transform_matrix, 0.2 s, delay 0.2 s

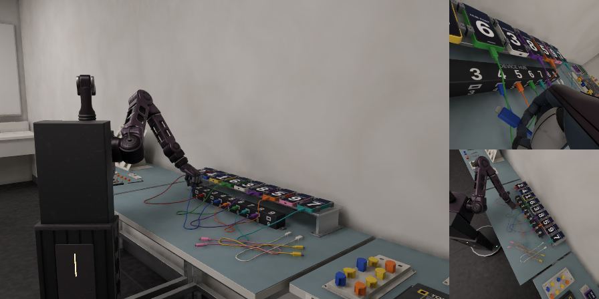R 252 -402 106, 1 -2 -100, -33 -94 2, 0, tips 15 32 90, 16 44 92, 5 38 53, -9 36 47, -18 35 43. Base. Camera -1417 -464 569, 98 -4 -17, -4 -100 1
matrix: 0.944 -0.328 0.012 0.252 -0.328 -0.944 -0.023 -0.402 0.019 0.018 -1.000 0.106; gripper: 0.000; thumb: 0.015 0.032 0.090; index: 0.016 0.044 0.092; middle: 0.005 0.038 0.053; ring: -0.009 0.036 0.047; little: -0.018 0.035 0.043
base: 0.000 0.000 0.000

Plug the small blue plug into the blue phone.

matrix: 0.785 -0.619 0.017 0.326 -0.618 -0.785 -0.026 -0.372 0.029 0.010 -1.000 0.111; thumb: 0.017 0.046 0.082; index: 0.019 0.030 0.082; little: -0.018 0.034 0.043
